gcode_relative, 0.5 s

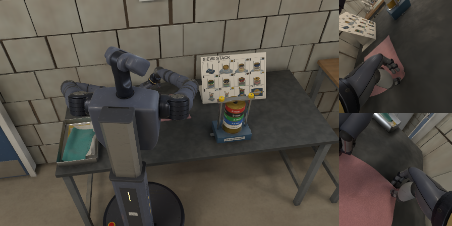R 561 25 15, 0 2 -100, -22 97 2, 13, tips 16 34 124, 24 63 126, 7 63 126, -10 40 66, -21 39 59. L 375 -13 15, 1 -3 -100, -23 97 -3, 15, tips 15 -33 124, 24 -63 126, 6 -63 125, -10 -40 66, -22 -39 59. Base. Camera -934 -299 1324, 72 8 -69, 8 -100 -3

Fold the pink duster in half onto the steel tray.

T1 G91 G1 X-4.5 Y19.9 Z0.1 A0.0 B0.0 C0.0 S13.6
T1 M100 (thumb) -1.3 -4.7 1.1
T2 G91 G1 X-4.1 Y20.3 Z0.0 A0.0 B0.0 C0.0 S25.1
T2 M100 (thumb) 0.7 1.4 0.0
